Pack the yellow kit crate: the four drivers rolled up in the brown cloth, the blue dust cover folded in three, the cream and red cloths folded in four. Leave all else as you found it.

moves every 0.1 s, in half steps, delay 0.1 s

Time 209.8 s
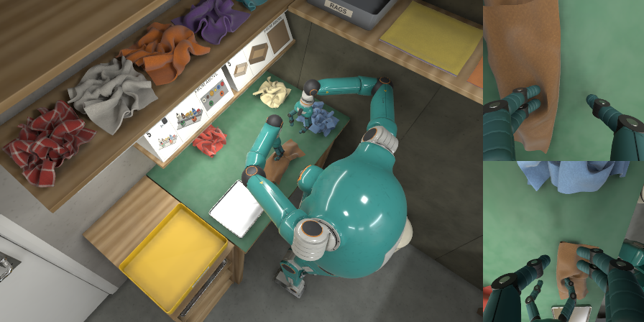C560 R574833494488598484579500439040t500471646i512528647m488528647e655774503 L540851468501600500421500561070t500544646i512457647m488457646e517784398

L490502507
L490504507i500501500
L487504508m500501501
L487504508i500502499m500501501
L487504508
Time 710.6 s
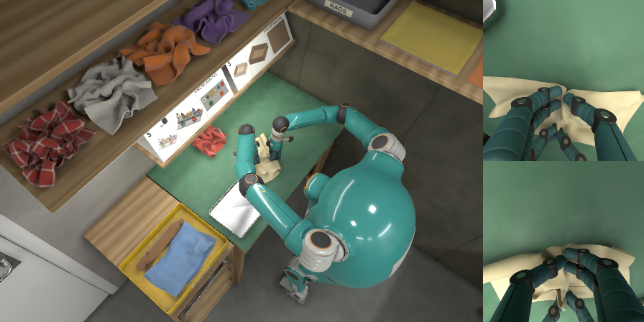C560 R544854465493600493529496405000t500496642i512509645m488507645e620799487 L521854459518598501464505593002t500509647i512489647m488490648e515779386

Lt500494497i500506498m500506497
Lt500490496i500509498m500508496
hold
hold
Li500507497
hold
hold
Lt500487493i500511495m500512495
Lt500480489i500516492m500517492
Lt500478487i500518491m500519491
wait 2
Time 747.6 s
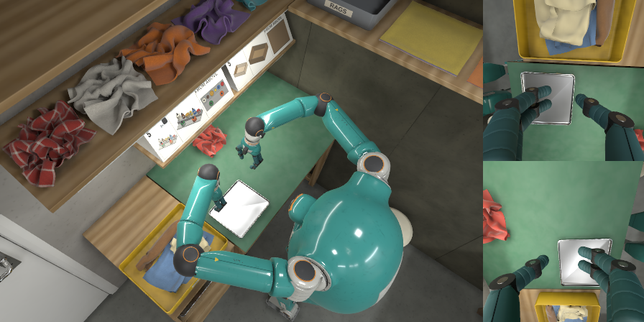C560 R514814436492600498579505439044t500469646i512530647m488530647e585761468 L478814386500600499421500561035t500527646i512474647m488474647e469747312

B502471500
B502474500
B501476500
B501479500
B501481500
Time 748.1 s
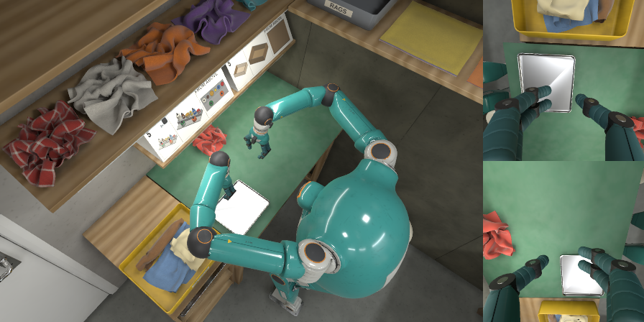C560 R522814448492600498579505439044t500469646i512530647m488530647e593761480 L487814398500600499421500561035t500527646i512474647m488474647e478747324

B501484500
B501487500
B501491500
B500494500
B500497500
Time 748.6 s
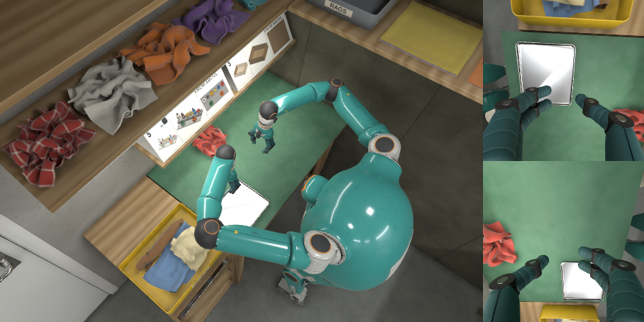C560 R527814454492600498579505439044t500469646i512530647m488530647e598761487 L491814405500600499421500561035t500527646i512474647m488474647e482747331

hold
hold
R499500502
R497500508503494502500 L500500503502504501500
R494500515508488506500t500501500i500499500m500499500 L500500507505508504500
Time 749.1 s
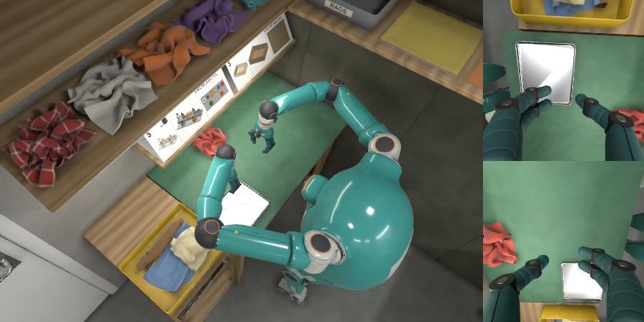C560 R527814455492600498580505440044t500469646i512530647m488530647e598761488 L491814405500600500421500562035t500527646i512474647m488474647e482747331

R490500525514482508500 L499500512507512507500
R486502529516476509500 L498500513509514509500t500501500m500499500
R482502532517472510500 L498500516509516509500
R484504533517472510500 L497500518510516510500
R483504530518474513500 L495500521510516510500
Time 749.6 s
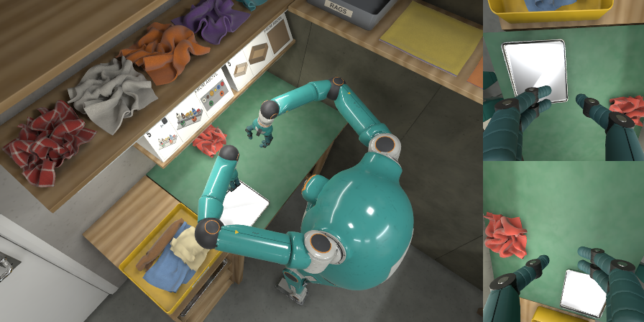C560 R523815462484598509589519459043t500470646i512529647m488529647e600760488 L490814408494600507430490571036t500528646i512474647m488474647e482747331

R483506527518474513500t500501500i500499500m500499500 L495500521509516509500
R481506526517474510500 L495500521510516507500
R481506526517474510500 L494500523511516508500
R480506525519474511500 L492500524510516510500
R479506522517474510500 L494500523510516510500
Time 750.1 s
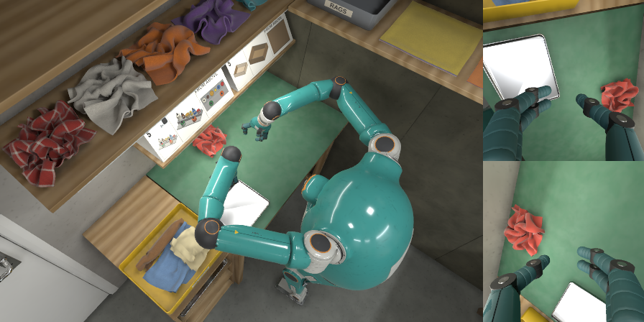C560 R518816470470594519594533486041t500470646i512529647m488529647e602761489 L489814415487598518443478579037t500528646i512474647m488474647e482748331

R480506518516476509500 L495502521508520513500
R482506514514480508500 L494502518506524516500i500499500m500499500
R485506511514482505500 L496502516503526517500
R487506511515484503500 L494502515503528517500
R486508509515484503500 L494504518504528518500
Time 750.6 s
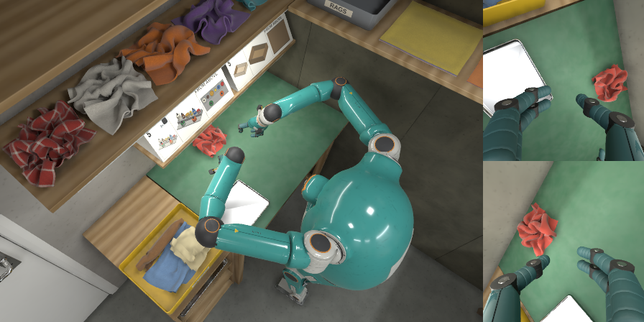C560 R512818475460588525592539511041t500471646i512528647m488528647e604762490 L487815420479594527465468588037t500528646i512473647m488473647e482749333

R486508509514484505500 L494506518503528520500
R485508511514484505500 L494506518503528520500
R485510511515484503500 L494506518504528518500t500501500
R486512509515484503500 L493508520503528517500
R487512508513484502500 L493510520502528518500e501500506
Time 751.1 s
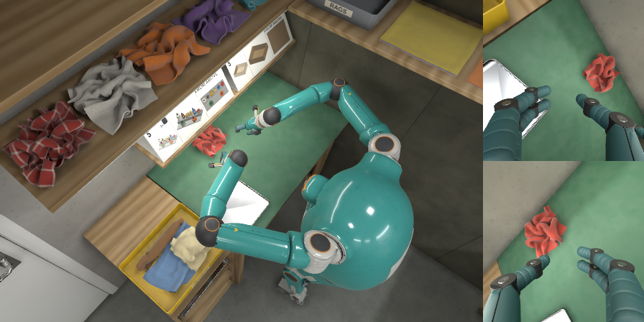C560 R508820477453583530587539530041t500471646i512528647m488528647e603763490 L485816425472589536495461592038t500528646i512473647m488473647e482750334

R486510509512484504500 L492508521503528520500
R486510509514484505500 L492508521504528518500
R485512507515484503500 L490512520504528518500
R484512506515484503500 L489510522504528518500i500499500
R484512508514484505500 L491510523503528517500
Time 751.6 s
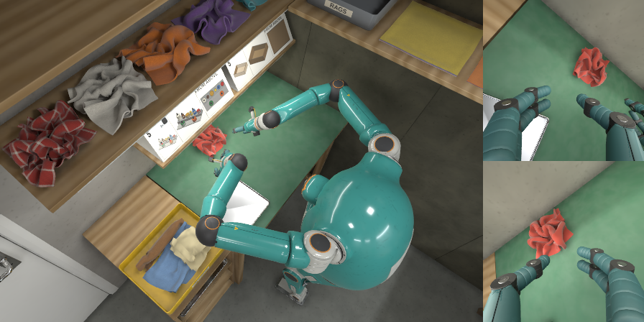C560 R504823480446577533580536548041t500471646i512528647m488528647e603765490 L483819432468582547527460588039t500529646i512473647m488473647e482751335

R484514508514484505500 L491510523502528518500
R484514508515484503500 L491512523503528520500
R485512507513484502500 L491512523504528518500
R488510503510486503500 L492510519502522514500
R490508503508490503500 L493504513503516510500
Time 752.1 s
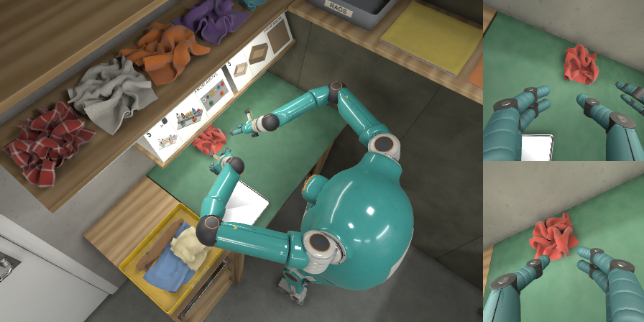C560 R500826482438571533571531564041t500471646i512528647m488528647e603768489 L480822438469576557555465576039t500529646i512472647m488473647e482754336

L497502508
L499502502500502503500
hold
R500500500
Rt500501500m500499500 L500500500501500498500i500501500
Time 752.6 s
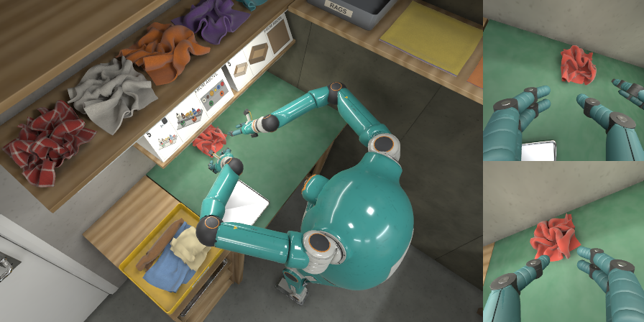C560 R499827482437570533568530567041t500471646i512528647m488528647e603768489 L480822439469574559560467573039t500529646i512472647m488473647e482755336

R500502503496506502500t500504499i500497499m500497499 L496504502502496494500e500496503
R500504507490512503500t500503500i500497500m500497500 L491506506501488491500t500499500m500501500
R499506512485518504500 L490510510505482486500t500495499i500504499m500504499
R499508512479522505500t500502500i500498500m500498500 L486512512507478483500t500496500i500504500m500504500
R499510512476524505500t500502500e498506499 L485516514506476482500t500497499i500503499m500503499
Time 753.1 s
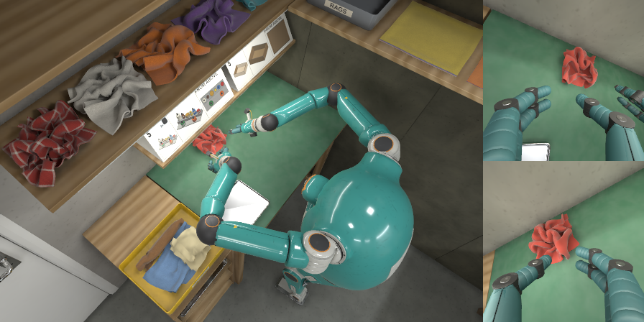C560 R499828484438571533574537556035t500474645i512526647m488526647e603770489 L478824441469575558549460577035t500526645i512474647m488474646e482756337

R499508514478526506500t500505499i500496499m500496499 L485514514506476482500t500498500i500503500m500502500
R499508514479526505500t500501500i500499500m500499500 L486516512507476480500t500497500
R501510513478524504500t500503499i500497499m500497499 L485516511507474480500t500495499i500503499m500503499
R498510513478524506500t500502501i500498501m500498501 L486514512507474480500t500499500i500501500m500500501
R498510513478526506500t500501500i500499500m500499500 L489516512506476482500t500497499i500503499m500503499
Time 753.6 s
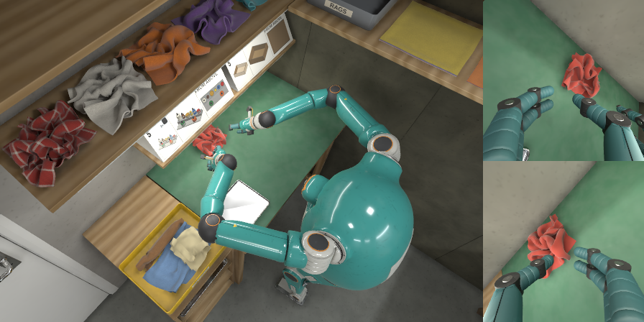C560 R499831487443575532582550528029t500477645i512523646m488523646e602773489 L474828444470577556522449583026t500521645i512478646m488478646e483762340

R499510512479526505500t500504499i500497500m500497500 L487514511506476482500t500498501i500502501m500502501
R499510512479524505500t500504500i500496500m500495500 L487514511507476480500t500499500i500500501m500501500
R497510510478524506500 L487516511507476480500t500497500i500502500m500503500
R496510509476526505500t500503501i500496500m500496500 L489516512506476482500t500496500i500505500m500505500
R496512509476526505500i500496500m500496500 L489516512506476482500
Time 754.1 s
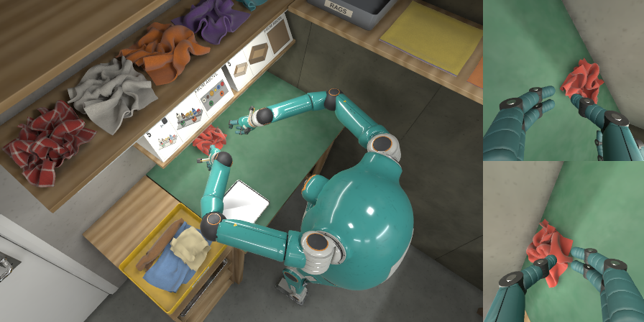C560 R498833491446579529582558497020t500482645i512519646m488518646e602777488 L471832447472580553493443582022t500519645i512480646m488480646e484767344

R496510509479524505500t500502500i500499500m500498500 L490514510507474480500t500496500i500504500m500504500
R495510506479524505500t500505498i500496499m500496499 L491514509507474480500t500500501i500501500m500501500
R494512508479524505500t500504500i500496500m500496500 L490516510506478482500t500497499i500503499m500503499e507510515
R491518509484516501500 L488524513502484487500t500498500i500503500m500503500
R487522508491506499500t500502501i500497501m500497501 L487528518499492492500i500501500m500501500
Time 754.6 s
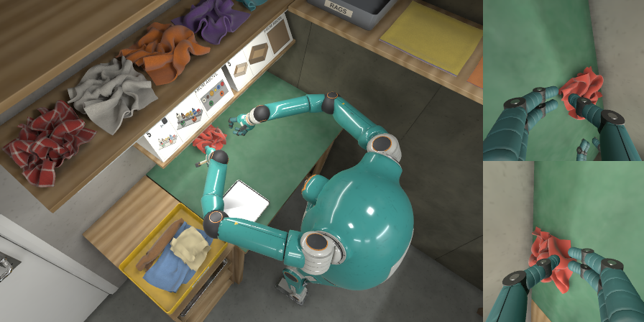C560 R497837493449582525575557467011t500486645i512514646m488513646e601780486 L468837450474582551465442574013t500515645i512485646m488485646e485772347

R486528509495500496500t500501500i500500501m500499500 L486536517496496495500t500496498i500503499m500503499
R483530510498498496500t500504498i500497499m500497499 L486536519495498496500t500497500i500504500m500504500
R483530510498496496500t500501500i500499500m500499500 L489538519494500498500
R481532509498496496500t500503499i500497499m500497499 L490538520496500499500t500498502i500503501m500503501
R480534508499496494500t500501501i500498500m500498500 L494536523494500498500t500497501i500504501m500504501
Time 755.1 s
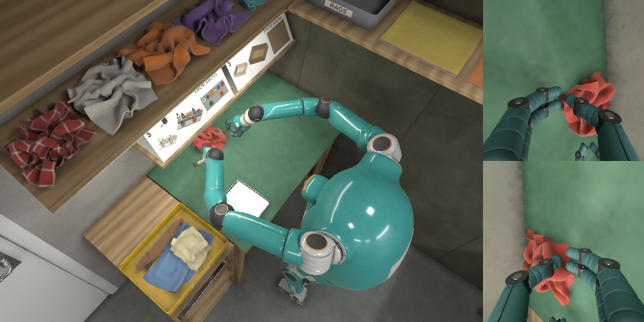C560 R493845495451585521577553465005t500489644i512512646m488511646e595783482 L464847455476585547461447575005t500511645i512489646m488489646e490777356

R476534505499496494500t500503501i500496500m500496500 L498530523494500498500t500496500i500504500m500504500
R479524502t500503501 L503520520t500495500i500505500m500505500
R485516497t500504500i500496500m500496500 L505512514t500498499i500502499m500502499
R491506496500500500500i500496500m500496500 L503504507500500500500t500495498i500504498m500504498
Ri500499500m500499500 Lt500494497i500505498m500505498
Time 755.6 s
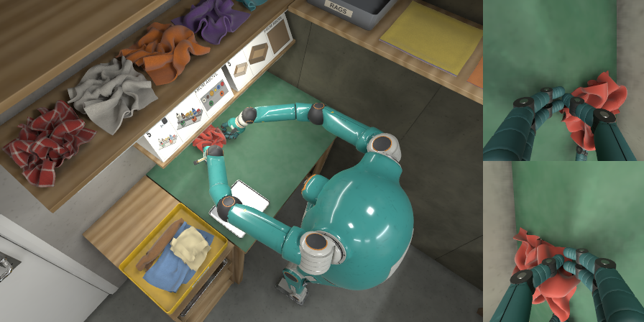C560 R487852496454586520580550467000t500493645i512507646m488506646e587786476 L465853460477587545460450577000t500506645i512494646m488494646e496781365

Rt500504498i500497499m500497499
Rt500506497i500496498m500496498
hold
R499502502t500502499i500499499m500499499 L500500503
R496502499t500501500m500499500 L502500504
R492502497 L504500508
R492502497i500499500m500499500 L503500510
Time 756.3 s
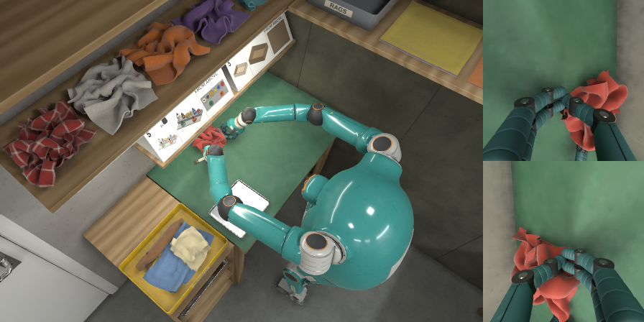C560 R487852496454586519580550467000t500496644i512505645m488505646e586786475 L465853461478587545460450577000t500504644i512496646m488496646e497781365

R492504497t500503499i500498500m500498499 L505502511
R491504496t500505498i500497499m500496498 L505504511
R492506497 L505504511
R494506498 L503504510
R497504498i500497499 L504504508
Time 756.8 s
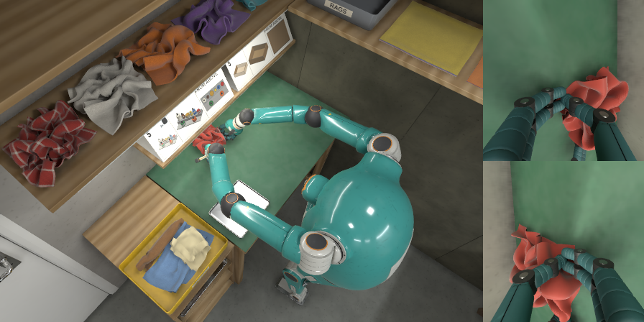C560 R485853495454586519580550467000t500496644i512505646m488505646e584787473 L466853463477587545460450577000t500504644i512496646m488496646e499782369

R498502499 L501504506
hold
hold
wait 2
R500502500
R500504500 L500502500
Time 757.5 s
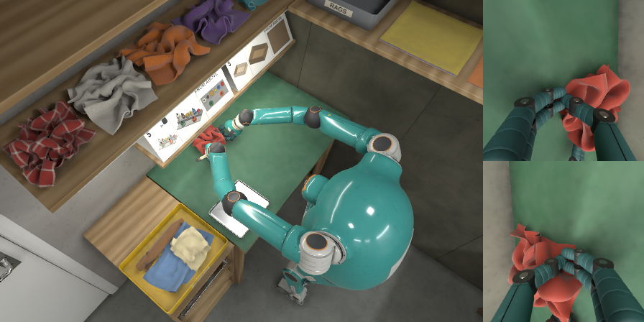C560 R484854495454586520580550467000t500496644i512505646m488505646e583787472 L466854465477587545460450577000t500504644i512496646m488496646e500783370

R500504500
R500504500 L500504500
R500504500
R500504500
R500504500 L502502501
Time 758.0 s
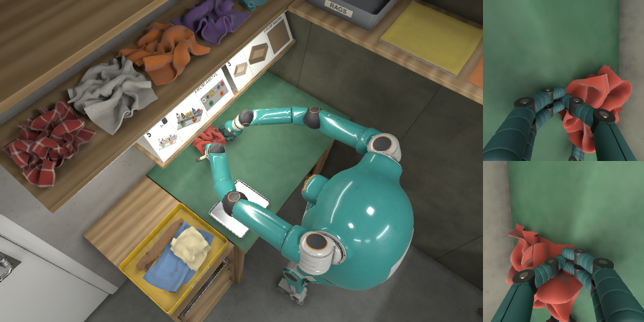C560 R484854495454586520580550467000t500496644i512505646m488504646e583788472 L466855465477587545460450577000t500504644i512496646m488496646e501783370

hold
L500502500
hold
hold
R502504501 L500500500
R509504501 L504502498
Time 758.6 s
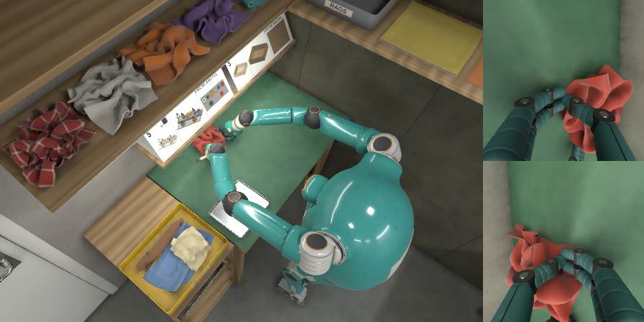C560 R484855495454586520580550467000t500496644i512504646m488504645e583788472 L466855465477587545460450577000t500504644i512496646m488496646e501783370

R519504504 L509502494499498502500
R528504505 L511502491499496502500
R534504505500500497500 L515500489500496500500
R534504505 L518502488500496500500
R534504505 L518502488
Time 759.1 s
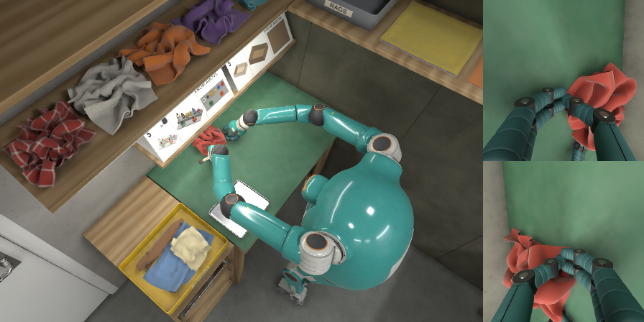C560 R490855495454587519580550467000t500496645i512504645m488503645e588788476 L469855463476587544458450576000t500505644i512496646m488497645e499782368

R536504504 L518502488500498500500
R536504504 L517502490500498500500
R535504503 L520502490498498499500
R535506503 L520502490498496499500
R535504503 L520502490
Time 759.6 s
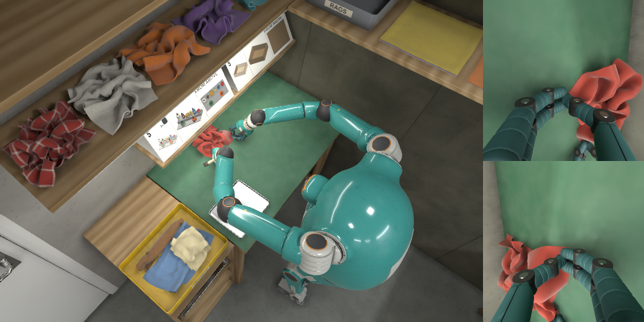C560 R498855496454587519580550467000t500496645i512504645m488503645e597788482 L474856460475587543457450575000t500505644i512497645m488497645e496782364

R536504504 L521502491500498500500
R536506504 L521502491500498500500
R535506503 L524502490500498500500
R535504503 L524502490500498500500
R536506501t500505498 L523502492
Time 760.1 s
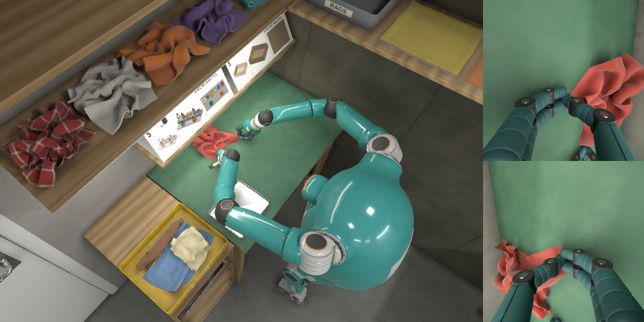C560 R507855496454587519580550467000t500496645i512503645m488503645e606788486 L480856457473586543455450574000t500505644i512497645m488497645e494781361

R538506502 L525502493498498499500t500499499i500499500m500499500
R536506501 L525502493
R536506501 L526502491500498500500
R536504501 L526502491500498500500t500498500
R536504501 L525502493500498500500
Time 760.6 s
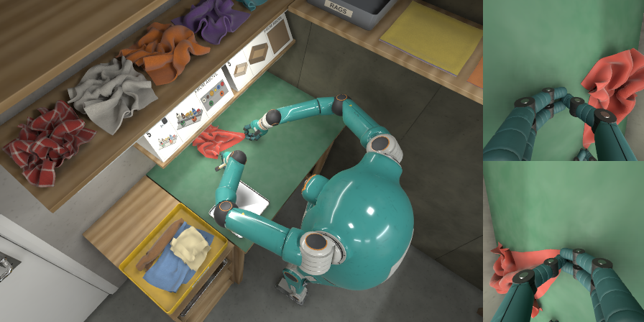C560 R516855496454587519580550467000t500496645i512503645m488503645e614787489 L486856454473586542454450573000t500506644i512497645m488497645e493781360

R535504503 L525502493500498500500
R535504503 L527502493
R534504500t500502499i500501500m500500501 L526502491498498499500
R534504500 L525502493t500498499
R532504501 L522502494500498500500
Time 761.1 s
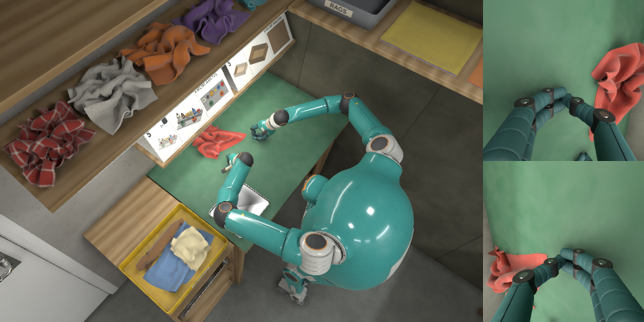C560 R524855496454587519580550467000t500496645i512503645m488503645e622786492 L493856452472587541452450572000t500505645i512497645m488497645e493782359

R526506501 L519502494
R516506502 L512502497
R509506501i500501501m500501500
Rt500502499
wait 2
R504496501502498497500 L502494501497506500500
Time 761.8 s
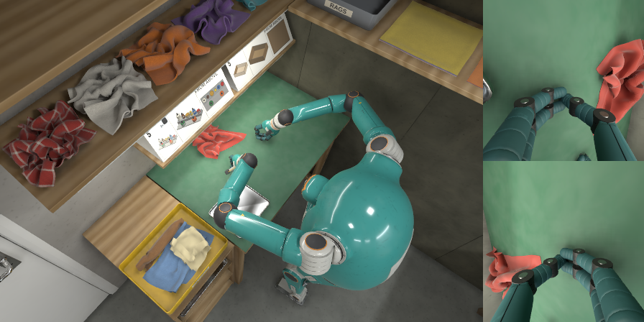C560 R529855496454587519580550467000t500495645i512503645m488503645e627785492 L496856451471586541452450572000t500505645i512496645m488496645e493782359

R502486501506496495500 L499484502495512504500
R498472503510492493500m500501500 L492468504494520505500i500501500
R493466503513488489500 L489462505493526507500m500501500
R492474501514482488500m500499500 L486472505491528509500
R492486501511476488500 L485484507489530512500
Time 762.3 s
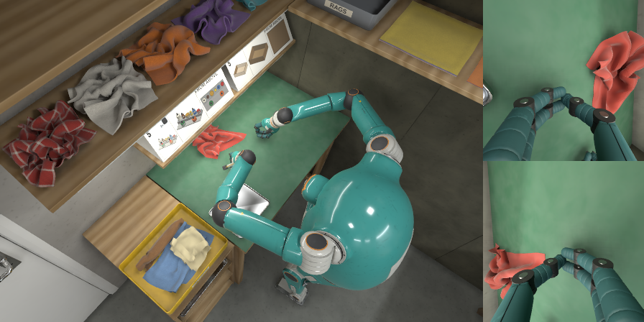C560 R528850497458588523584547475000t500495645i512505646m488505646e625782493 L495850452474587541464452580000t500505645i512495646m488495646e492777359

R489490502508472489500 L481488509489530512500
R483486503510470490500 L478486514490528510500
R480488503511470488500 L471488513490528510500
R478490504509472487500 L469490515489530512500
R475490504508472489500 L469492515489530512500
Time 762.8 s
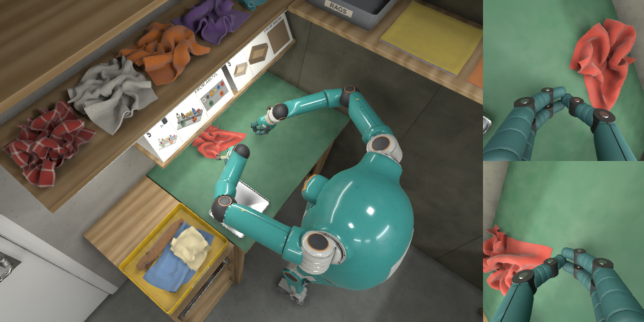C560 R525846497462590521592539502000t500495645i512505646m488504646e619778493 L490846454476589540493458590000t500505645i512495646m488495646e492772361

R476492502510472490500 L469492515490528510500
R478494504510472490500 L471492516490528510500
R478496504508472489500 L474496516489528512500
R473500503508474489500 L474500519491530513500
R469504502507476490500 L474504519492530511500
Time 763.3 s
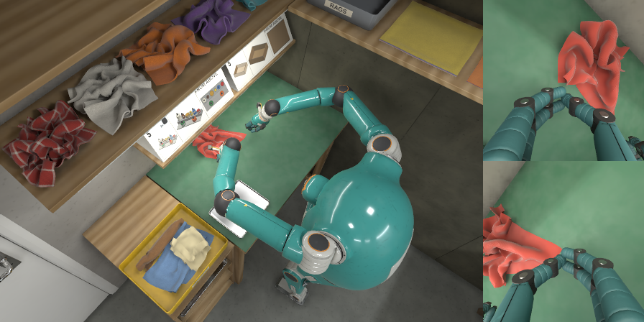C560 R518844498466592519591528530000t500495645i512505646m488504646e611775491 L482844458477590537522468592000t500505645i512495646m488495646e494770366

R469510502507478490500 L473508520490530510500
R466512503507478493500 L473512520490530510500
R469514502507478493500 L477516518490530510500
R474518501506478492500 L481518513490528510500
R482522502505484494500 L485522511494522508500
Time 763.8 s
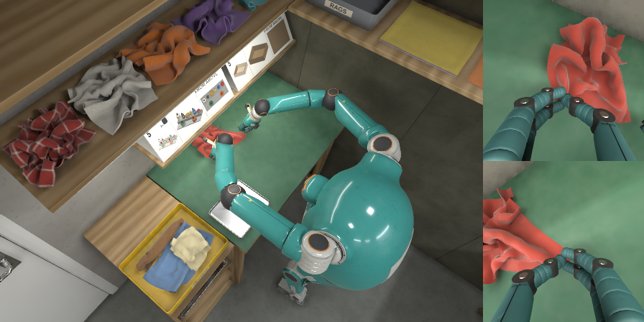C560 R510847499470594518584517551000t500495645i512505646m488504646e600776487 L474846464478591535550479584000t500505645i512495646m488495646e500773372

R487526501505490496500 L490528507496514505500
R493526500 L494528505498508503500
R498522499500498500500 L498522503t500496498i500503499m500503499
R500512500 L499512502t500495498
R500504500500500500500 L500506500
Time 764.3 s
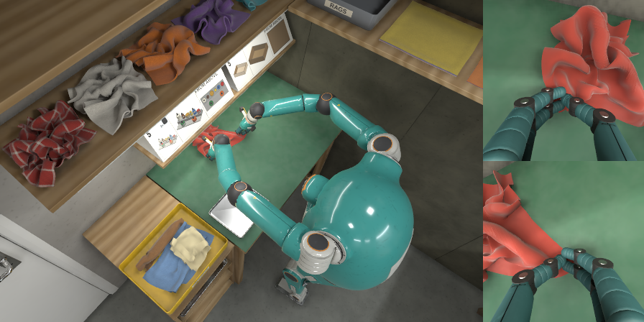C560 R507853499472594518580513559000t500495645i512505646m488504646e595779484 L472852466479592534561485578000t500505645i512496646m488496646e505778377

Li500503499m500503499
Rt500505498i500497499m500497498
Rm500496498
Rt500505498
Rt500502499i500499499m500499499 Li500503499
R500502500t500501500m500499500
R497504500 L499502502
R497504500i500499500
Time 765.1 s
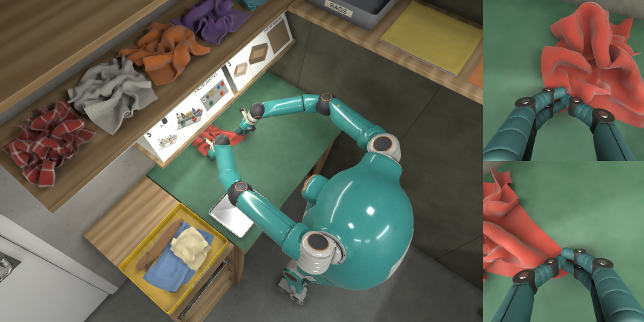C560 R507853499472594518580513559000t500496644i512505646m488505646e595780484 L472853466479591534560485578000t500504644i512497646m488496646e505778377

R497504500t500505498i500497499m500496499
R499506502 L500502500
L500504500
R500504500i500496499
L499502502
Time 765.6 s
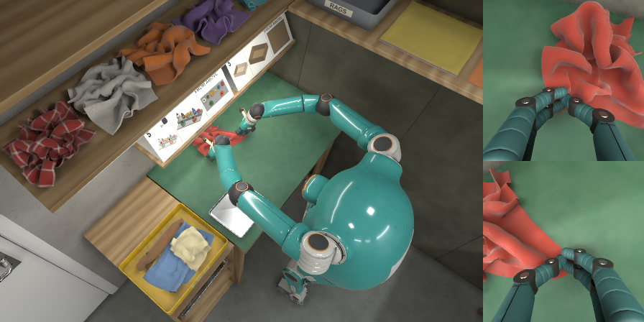C560 R507854499472594518580513559000t500497645i512505646m488504646e595780483 L472854466478591534560485578000t500504644i512497646m488496646e506779378

Rt500505498 L499502502
hold
Rm500496499 Lm500503499
hold
R498506499
Ri500496498 L499504502
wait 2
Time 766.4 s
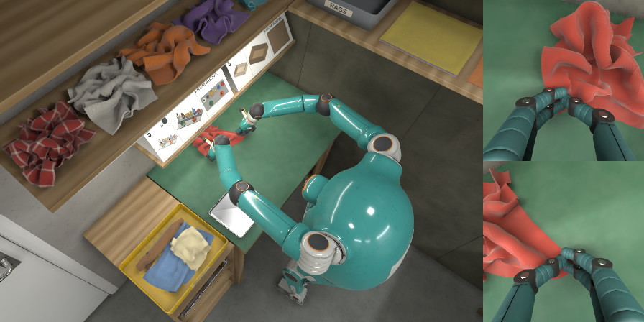C560 R507854499472594518580513559000t500497645i512504646m488504646e595780483 L472854466478591534560485578000t500503644i512498645m488497646e506779378

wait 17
R503504500 L501502498
R508506499 L505504496
R514506498m500496498 L509504494
R522508496 L514504491500498500500
R528510498 L518506488
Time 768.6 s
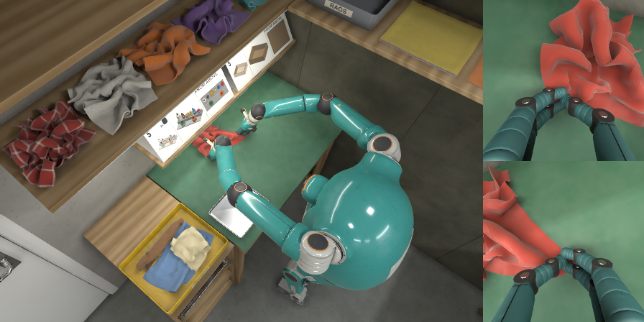C560 R508854499471594518580513559000t500497645i512504646m488503646e596780484 L473854465478591534560485578000t500503644i512497646m488497646e505778377

R528510498 L520506490
R530512499 L521508488
R530512499 L523510489
R532514501 L523510489
R533514499t500506497m500499500 L525512489497500498500
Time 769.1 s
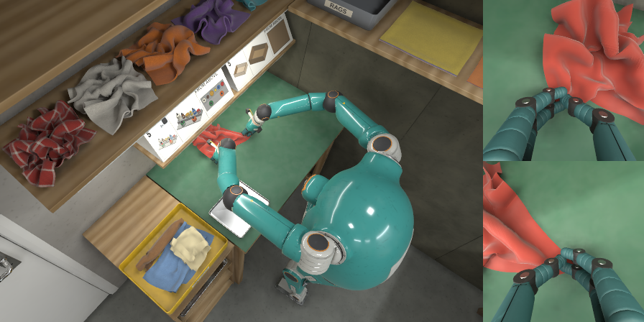C560 R514854498470594518580514559000t500496645i512504646m488501644e603779487 L478854462478591535560485579000t500503644i512497646m488498645e501777373

R533516499 L528512488
R533516499499500494500 L530512489497498498500
R536516499 L530514489497498498500
R538516498 L531514488495500496500
R538516498 L533514489495500496500t500496498
